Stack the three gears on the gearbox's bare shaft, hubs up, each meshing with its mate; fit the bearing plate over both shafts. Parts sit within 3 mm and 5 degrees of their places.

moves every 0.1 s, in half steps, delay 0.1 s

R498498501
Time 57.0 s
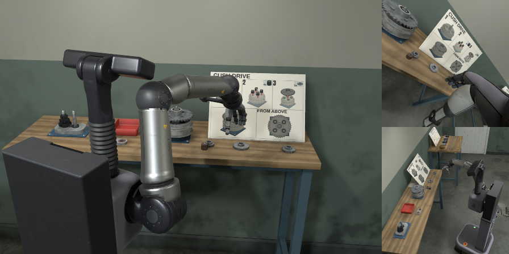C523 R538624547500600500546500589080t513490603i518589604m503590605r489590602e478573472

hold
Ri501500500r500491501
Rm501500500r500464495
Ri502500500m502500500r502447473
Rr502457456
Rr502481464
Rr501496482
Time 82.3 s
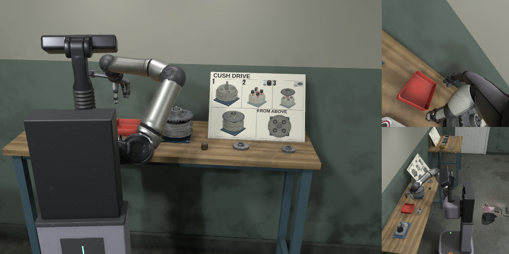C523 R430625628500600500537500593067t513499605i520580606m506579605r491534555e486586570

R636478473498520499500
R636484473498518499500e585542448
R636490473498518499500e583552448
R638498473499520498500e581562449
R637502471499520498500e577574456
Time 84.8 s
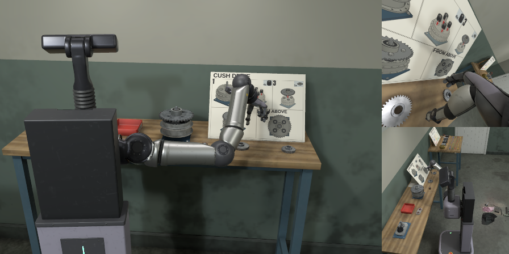C523 R570641601499600500587501550067t513499605i520579606m506579605r491534555e527643535

R630552475499520498500
R628552475499520498500
R620556478499518496500
R605560482501516496500
R573556486
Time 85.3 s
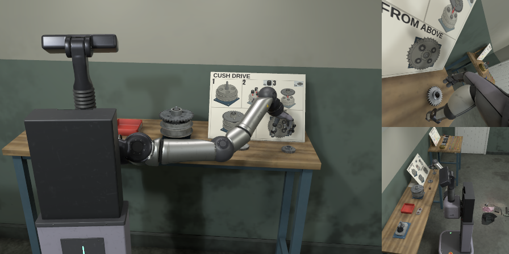C523 R594652596499600500592502539067t513499605i520579606m506579605r491534555e527640537

R542548493501506498500
R518532497
hold
hold
hold
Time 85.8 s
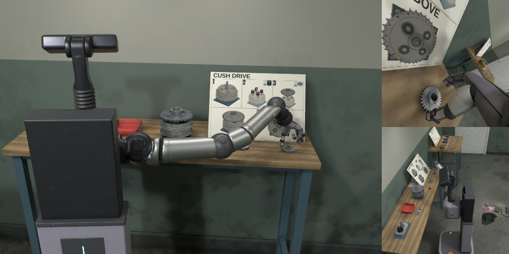C523 R604661594499600500594501534067t513499605i520579606m506579605r491534555e527638539

hold
hold
hold
R496498501
R494498502
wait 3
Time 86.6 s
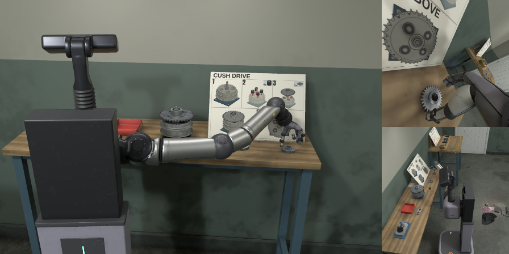C523 R604661594500600500594500534067t513499605i520579606m506579605r491534555e527639539

R492510502
R488522503
R490530503
R494530502
R496524501
R496518501
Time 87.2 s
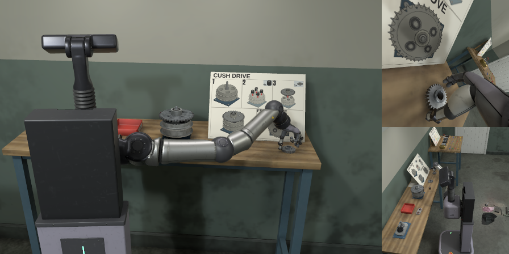C523 R603665595500600500594500534067t513499605i520579606m506579605r491534555e527641537

hold
R498504499
hold
hold
R498502501t500503500i500498500m500496500
Rt500511500i500490500m500488500
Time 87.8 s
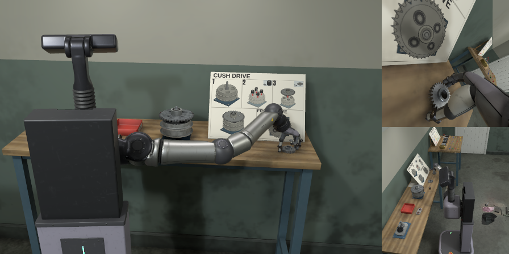C523 R603668595500600500594500534067t513499605i520579606m506579605r491534555e527642536

R498504501
Rt500509499i500491499m500489500
Rt500501500i500502500m499500500
Rt500507500i499500500m499497500r500500499
Rt501514499i499497500m500494499r500500497
Rt501515499i499495500m500493499
Rt501516499i499492500m500490499
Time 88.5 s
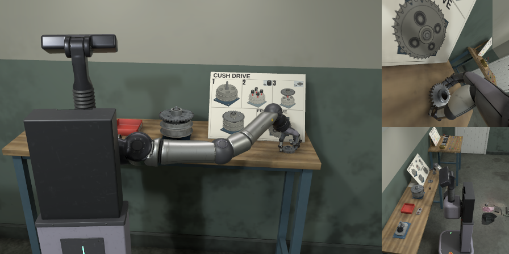C523 R603668595500600500594500535053t513507605i520572606m505573605r491534554e527642537

R498500499t501516499m500489499r500500498
R492484500r500500498
R478468502500498500500r500500498
R445450511500492500500
R411442516500488500500t500516498r500501498
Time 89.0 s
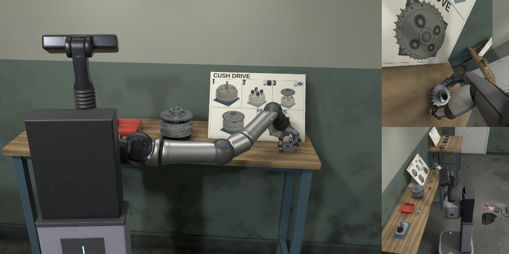C523 R601666595500600500594500535050t513508605i520571606m505572605r492534550e527642536

R387440520500484500500
R377440521500482500500
R373438522500482500500i500494499r500501498
R371438523500482500500
R370440523500482500500
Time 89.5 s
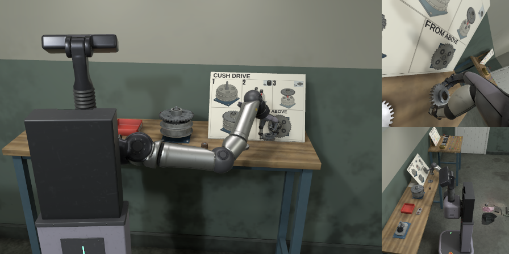C523 R579654600501600500589499545050t513508605i520570605m505572605r491536548e527647531

R370440525498480501500
R370440525498480501500
R370440525499480502500
R370442525501480502500
R368442524501482502500
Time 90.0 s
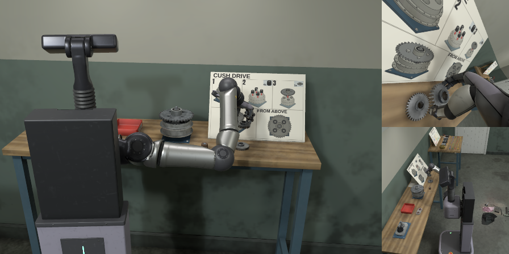C523 R553642605501600500582499557050t513508605i520570605m505572605r491536547e527646532

R368446524500482500500
R366448524498480501500
R364454527498480501500
R362460527499480502500
R362466527501480502500
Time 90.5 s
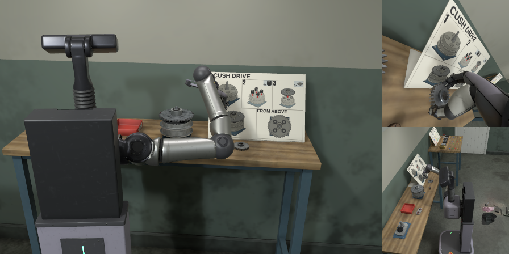C523 R526632610501600500574499567050t513508605i520570605m505572605r491536547e527638538

R362470525501480502500
R362474525500482500500t499516498
R360478526500482500500
R360482526500482500500
R360482526501480502500
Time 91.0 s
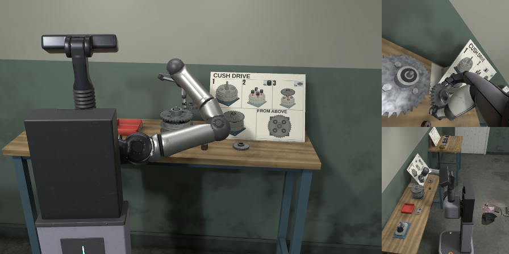C523 R498627615501600500564499576050t512508605i520570605m505572605r491536547e525625547

R360482526499480502500
R360482526499480502500
R360482526500482500500
R361482523500482500500
R361484523500482500500
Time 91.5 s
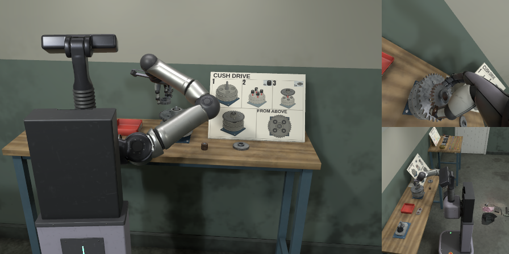C523 R470624621500600500554500584050t512508605i520570605m505572605r491536547e516610559

R361488523501480502500e421432546
R360492526501480502500e415434540
R362498525501480502500e410442541
R362504525502482499500e407456546
R362510525502482499500t502516498i499494500m500490498e406468551
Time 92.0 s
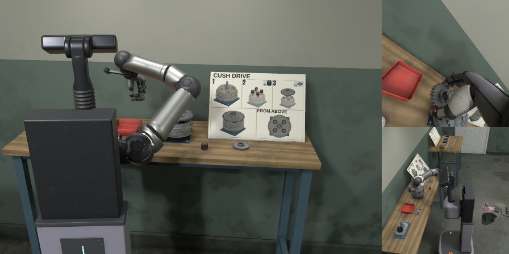C523 R441622626500600499542501591050t512508605i520570605m505572605r491536547e499596569

R362516525502480499500e402478552
R361522523501480502500e401486548
R363526523501480502500e399494546
R363528523501482502500e396500543
R364530525500482500500e392506538
